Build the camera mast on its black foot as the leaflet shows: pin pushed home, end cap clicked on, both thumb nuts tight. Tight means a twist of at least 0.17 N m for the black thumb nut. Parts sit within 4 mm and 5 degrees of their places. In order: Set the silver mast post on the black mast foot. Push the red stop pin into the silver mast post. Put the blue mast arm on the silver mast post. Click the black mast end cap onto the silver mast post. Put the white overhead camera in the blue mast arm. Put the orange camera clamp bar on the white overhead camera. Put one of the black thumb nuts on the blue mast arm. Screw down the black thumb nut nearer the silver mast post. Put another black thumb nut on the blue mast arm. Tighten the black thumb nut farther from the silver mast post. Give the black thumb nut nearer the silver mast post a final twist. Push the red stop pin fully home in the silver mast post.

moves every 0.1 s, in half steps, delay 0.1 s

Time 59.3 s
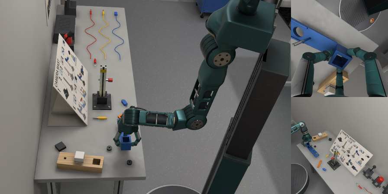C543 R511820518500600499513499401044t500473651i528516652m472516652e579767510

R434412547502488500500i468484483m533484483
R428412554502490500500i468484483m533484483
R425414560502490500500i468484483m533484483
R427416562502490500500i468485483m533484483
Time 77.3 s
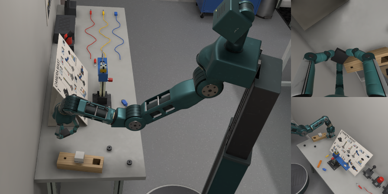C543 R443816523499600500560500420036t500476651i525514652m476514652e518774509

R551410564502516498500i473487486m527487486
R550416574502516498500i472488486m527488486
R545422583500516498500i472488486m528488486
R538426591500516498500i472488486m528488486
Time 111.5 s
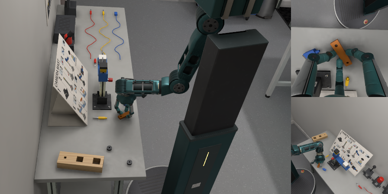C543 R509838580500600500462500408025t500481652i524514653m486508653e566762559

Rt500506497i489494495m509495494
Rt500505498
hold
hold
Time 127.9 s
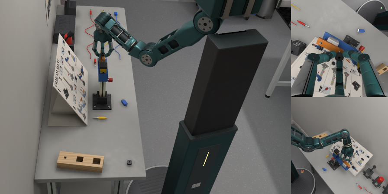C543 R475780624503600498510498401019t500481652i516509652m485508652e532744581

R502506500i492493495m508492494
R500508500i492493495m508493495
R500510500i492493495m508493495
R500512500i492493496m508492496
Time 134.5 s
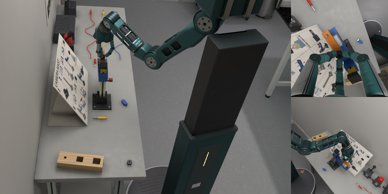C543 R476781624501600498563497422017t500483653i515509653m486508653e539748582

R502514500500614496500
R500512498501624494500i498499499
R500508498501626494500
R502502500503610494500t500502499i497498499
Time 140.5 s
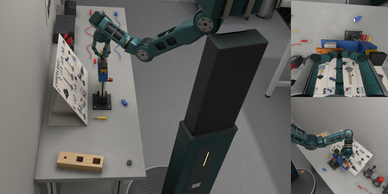C543 R475781624500600497467497405015t500485652i514508652m486508652e527740583

R504496500500380502500
R504506500500380502500m501499499
R502514502500394504500
R502516502500476502500
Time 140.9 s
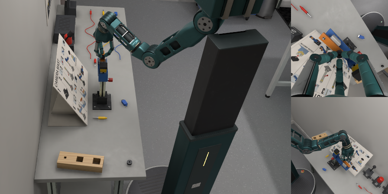C543 R476781624502600498548497412015t500485652i513508652m486508653e537747582

R502516500500566498500
R500514498500614496500i501500501
R500514500500624496500
R500510500500626496500m501499500
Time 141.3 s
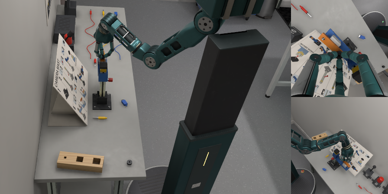C543 R476782624500600498528498404014t500485652i513507652m486508652e535746581

R500504500501610494500i501501501
R500498500500528496500t500500501m502499500
R500492500500440498500
R504494500500392502500
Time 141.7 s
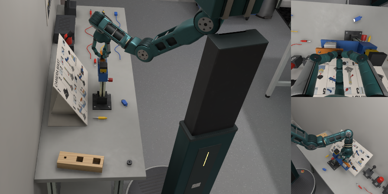C543 R475781624500600497468497405014t500485652i514508652m486508653e527740583

R506498501500380502500m499500500
R504506500500378502500
R502512502500394504500
R500514502500476502500
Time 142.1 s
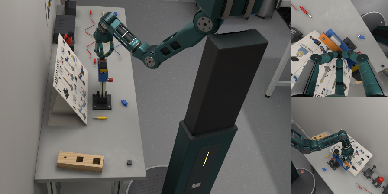C543 R476781624502600498548497412014t500485653i514508653m487508653e537747582

R502516500500566498500t500500499i499500500
R500516498500614496500
R500514498500624496500
R500510498501626494500
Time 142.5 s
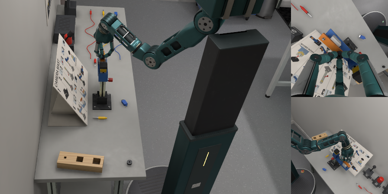C543 R476782624500600498527498404014t500485652i514508653m487508652e535746581

R500504500501610494500
R500498500500528496500i499499500m500500501
R500492500500438500500
R502492500500390502500i498499499
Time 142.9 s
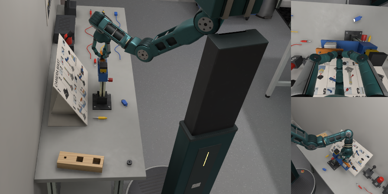C543 R475781624500600497467498406015t500485652i514508653m486508652e527740583

R504496500500380502500t500500501
R504506500500378502500
R502514502500394502500i501500500
R502516502500476502500
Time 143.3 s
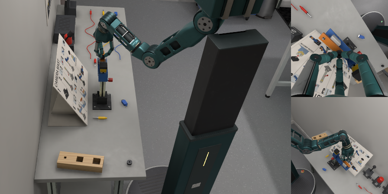C543 R476781624502600497548497412014t500485653i513507652m486508653e537747582

R502516498500566498500t500499500
R502516498500614496500m501500499
R500514498500624496500
R500510498501626494500
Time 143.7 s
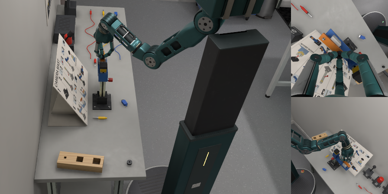C543 R476782625500600498528498404014t500485652i513507651m486508653e535746581

R500504500501610494500i501501502
R500498500500528496500
R500494498500440500500m502499500
R502494498500390502500m501500500
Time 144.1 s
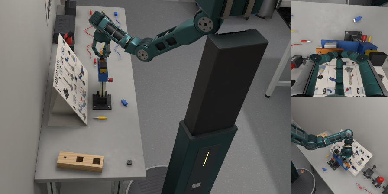C543 R475781625501600497467498406014t500485652i513508652m486508652e527740583

R504496500500380502500
R504504500500378502500
R504512502500386504500i499500499
R502512502500428504500
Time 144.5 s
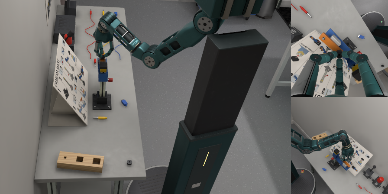C543 R476781624502600498548497412014t500484653i514508653m487507652e537747582

R502508502500472502500
hold
hold
R502512500498550496500
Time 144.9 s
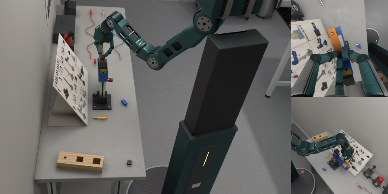C543 R475781624500600498574499433015t500484653i514508653m487508652e541749582

R502516500499600494500
R502516500501624494500i499499500
R502514500501626494500m499501502
R502510500501626494500t500501500
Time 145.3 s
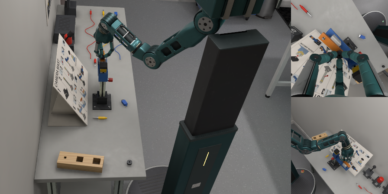C543 R476782624500600497528497404014t500484653i514508652m487507651e535746581

R502504500503610494500
R502498500503528494500
R502494500500438498500
R504494500498390500500i498499499
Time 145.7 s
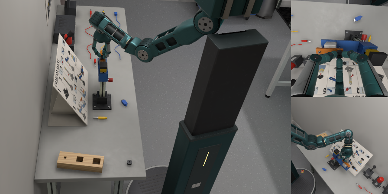C543 R475781624500600498467498406014t500484653i514508653m487507653e528740583

R504496500500380502500
R504506500500378504500i499500500m500500499
R502514500500394504500
R502516502500476500500i501500500
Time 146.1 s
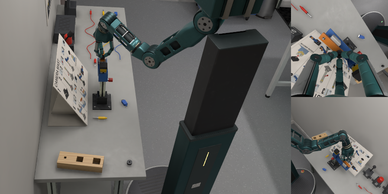C543 R476781624501600497548497412013t500485653i512507652m486508653e537748582

R500516500500566498500
R498516498500614496500t500499500i502501501m501499500
R498514498500624496500
R500510500500626496500
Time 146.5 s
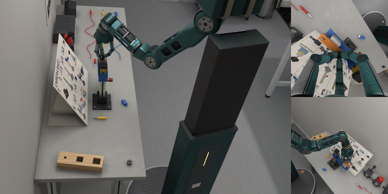C543 R476782624500600498527498404013t500485652i512507651m486508652e535746581

R500506500501610494500i502501502
R500498502500528496500
R500494500500438500500i503501502
R504494500500390502500
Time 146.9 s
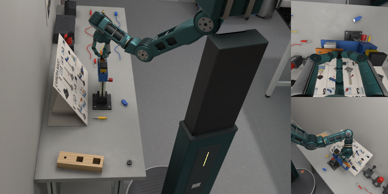C543 R475781624501600497467498406014t500485652i513508652m487508653e527740583

R506498501500380502500
R504506500500378502500i499500500
R502512502500394504500i499499499
R500514502500476502500
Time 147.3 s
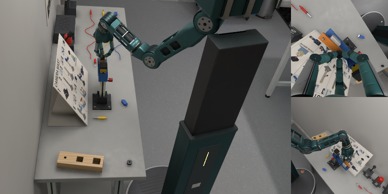C543 R476781624502600497548497412015t500484652i515508653m487508653e537748582

R502516500500566498500
R500516498500614496500
R500514498501624494500
R500510500501626494500t500501500i498499499
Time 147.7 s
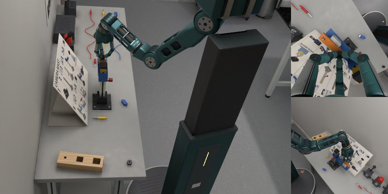C543 R476782624500600498528498404015t500484652i514508652m487508652e535747581

R502504500501610494500
R502498500500528496500i498499500
R500492500500438498500
R502492498500390502500i498499500
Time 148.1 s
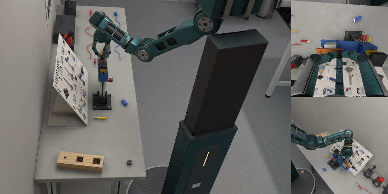C543 R475782625500600497467497406015t500485652i514508652m487508652e528740583

R504496498500380502500
R504506500500378502500
R502514502500394504500i501500500
R502516502500476502500
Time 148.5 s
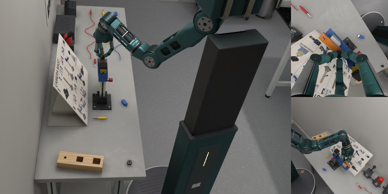C543 R476781624502600498548497412013t500485652i512507652m487508653e537748582

R502518500500566498500t500499500
R500516498500614496500
R500516498501626494500t500498501
R500512500501626494500
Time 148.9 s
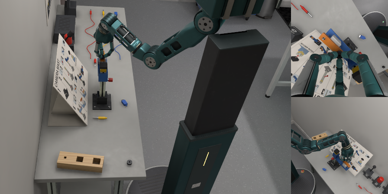C543 R476782624500600498528498404013t500486652i513507652m487508652e535747581

R502506500501610494500i501501501
R502500500500528496500
R502494500500438500500
R504494500500390502500t500498501m499500500
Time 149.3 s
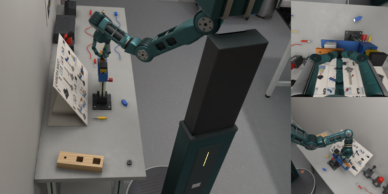C543 R475782624501600497467498406014t500485652i513508652m487508652e527740583

R504496500500380502500t500499500i500500501
R504506500500378502500t500501500
R502512500500394502500i499500500
R500516500500476502500
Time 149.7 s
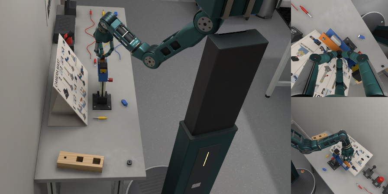C543 R476781624502600498548497412015t500484653i514508653m486508652e537748581

R502516500498566498500
R500516500500614496500
R500514500501624494500t500500499i499500499m500500501
R500510500501626494500
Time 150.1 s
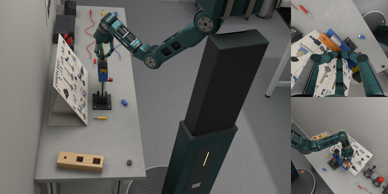C543 R476782624500600497528497404015t500484653i514508653m487508652e535746581

R502504500501612494500t500501499m500500501
R502498500502528496500t500501500
R502492500500438498500t500502499i497498498m503499499
R504492500500390500500t500505498i493496497m506496497
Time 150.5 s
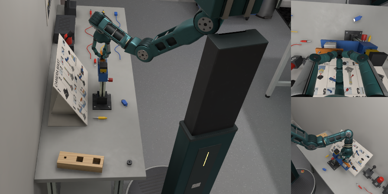C543 R475782624500600497467498406015t500484652i514508652m487508652e528740583

R504496500500380502500t500505498i492496497m507496496
R504506500500378504500t500499501i502501501m498501501
R502512502498386504500
R500510502500428502500t500496502
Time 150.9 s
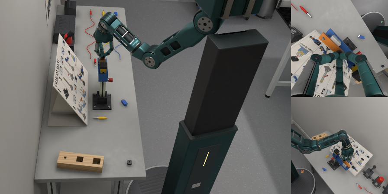C543 R476781624502600498548497412004t500488651i508505650m492505650e537748581

R500510500500472500500i503502502m496502502
Ri503502502m496503502
Ri504502503m495503503
R502510500498510500500m494503503
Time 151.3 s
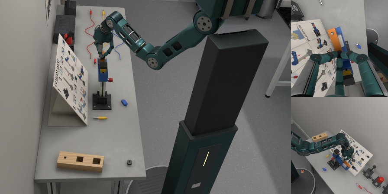C543 R475781624501600499574499433010t500485652i511506651m490506651e540749582

R502514498498550498500i505503503m493504503
R502520498498596496500i505503503m493504503
R500520496499620494500i506504504
R500518496501626494500i507504504m493504504
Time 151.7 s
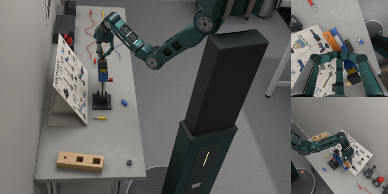C543 R476781625500600498548498412010t500485652i510506651m489506651e538748582

R498514496501626494500i508504505m492504504
R498508498501610494500i508505505
R500502498500526496500i509505505m491505505
R500498498500438498500i509505505
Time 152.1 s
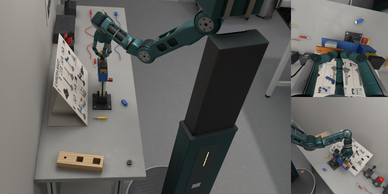C543 R476781625500600497466497406011t500485652i511506651m488507652e527740583

R502498496500390500500i509505504m501500500
R506502499500380502500m505497497
R506506501500378504500i498499499
R502512502500394504500i495497497
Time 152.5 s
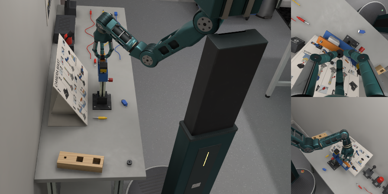C543 R475781624502600497527497404021t500485653i519511656m483510654e535746581

R500514502500476502500i494497497
R500516500500566498500m501499500
R500514498500614496500
R500512498501624494500i498499499
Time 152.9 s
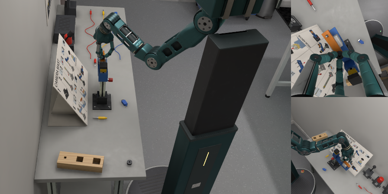C543 R476782625500600498548498412016t500485652i515509653m486508652e538748581

R502508498501626494500i497498499m502499500
R502504500501610494500
R502498500500528496500t500499501
R502492498500438500500i496498498
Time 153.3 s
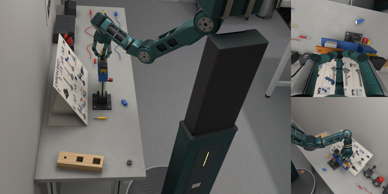C543 R475782625500600498466498406016t500485652i515509653m486508653e528740583

R502492498500390502500
R504496500500380502500i496498498
R504506502500378502500i499499500
R502514502500394502500t500501500i501500501m499500500
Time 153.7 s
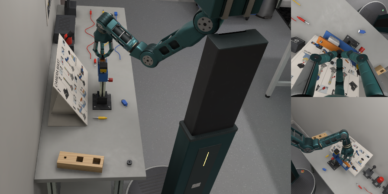C543 R476781624501600497528497404013t500484653i512507652m487507653e535746581

R500516502500476502500i502501501
R502518500498566498500
R502518498498614496500
R500516498501626494500t500500499i502501501
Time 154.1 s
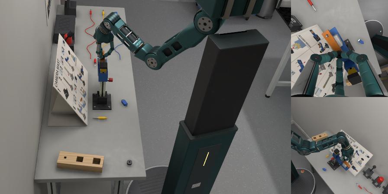C543 R476782624500600498548498412012t500485653i512507652m487507652e538748582

R500512498501626494500m499501501
R500508500503610494500i502501502
R502500500500528496500i503502502
R502494500500438498500
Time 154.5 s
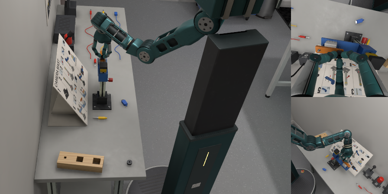C543 R475782624500600497466497406013t500484652i512507651m487507652e528740583

R504496500500390500500
R504498500500380502500
R504504500500378504500i499500500
R502512500500394504500
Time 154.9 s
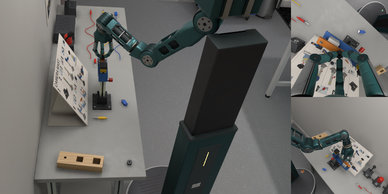C543 R476781624502600497527497404015t500485652i515509653m486508653e535746581

R500516502500476502500
R500516500500566498500m501500500
R500514498500614496500t500500501i498499499
R500512498501624494500
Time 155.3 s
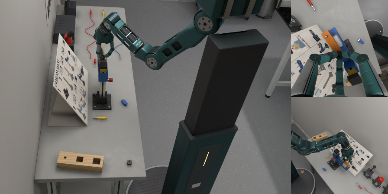C543 R476782624500600498548498412015t500485652i514508653m486508653e538748581

R500508500501626494500
R502504502501612494500
R502498500500528496500
R502492500500438500500i497498499
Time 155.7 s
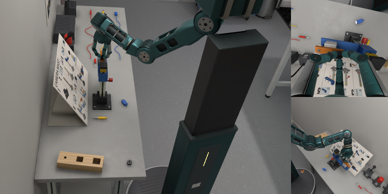C543 R476782624500600497466498406015t500485652i515508653m486508653e528740583

R502494500500390502500m501499499
R504498500500380502500
R504506500500378502500i501500500
R502512502500394504500m499500500
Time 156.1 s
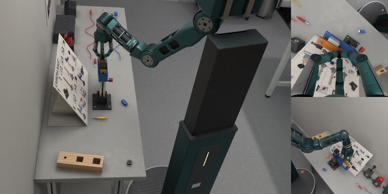C543 R476781624501600497527497404012t500485653i512507652m487507652e535746581

R500514502500476502500
R500518500500566498500
R500518498500614496500i502501501m499500501
R498516500501624494500i502501502
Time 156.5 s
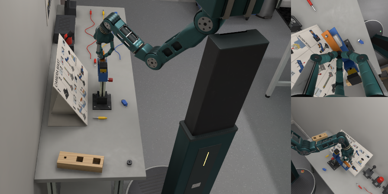C543 R476782624500600498548498412012t500485653i512507651m487507652e538748581

R498512500501626494500t500499500
R500506500500610496500m499501502
R500500502500528498500i503502503
R500494502500438498500
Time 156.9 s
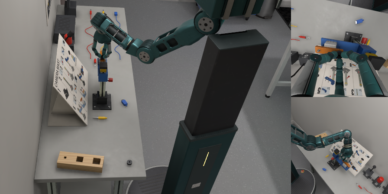C543 R476782624500600498466498406013t500485652i512507652m487507652e528740583

R504496500500390500500
R506500501500380502500m501500499
R504506500500378504500i499499499
R502510500500386504500
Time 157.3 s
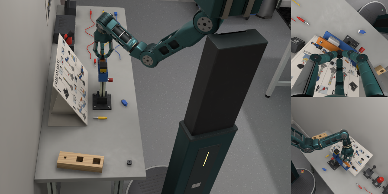C543 R476781624502600497527497404016t500484653i515509654m486508653e535746581

R500510502500428502500
R500508502500472500500i499499499
Ri498499499
R502506500t500501500i498499498
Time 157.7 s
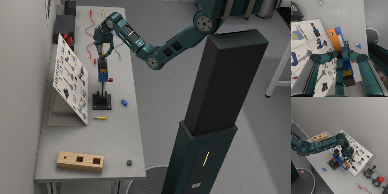C543 R475782624501600498573498432015t500484652i515508653m486508652e540749582

R502508500498510500500
R502512500498550498500
R502516498498596496500i498499499
R502514498501620494500i498499499
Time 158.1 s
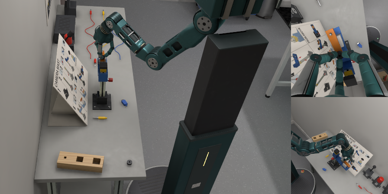C543 R475782625500600498564498423015t500485652i514508652m486508652e540749582

R502514498501626494500
R500510498501626494500
R502504498501610494500i497498500m501499500
R502498498500528496500
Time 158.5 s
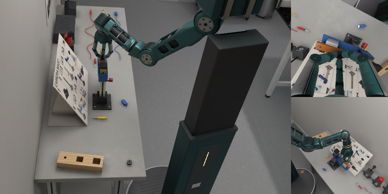C543 R475782625499600498484497401015t500485652i514508652m486508652e530742582

R500492498498438498500
R502494498498390500500
R504498500500380502500
R504506502500378504500t500499500
